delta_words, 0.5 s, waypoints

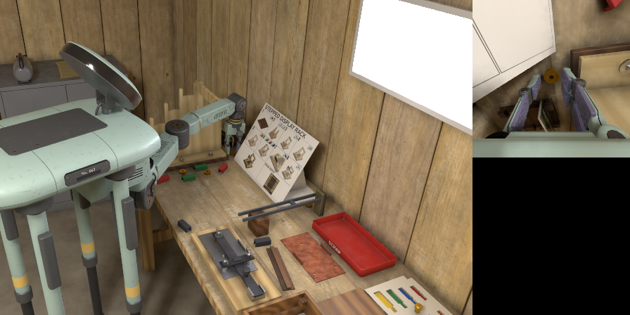R 21 1014 1932, -4 99 13, -95 0 -30, 38. Base. Camera 1051, 2 48 88, 100 -4 0

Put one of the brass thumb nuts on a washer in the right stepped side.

R down 15 near 1 tipaway 0 B500500500
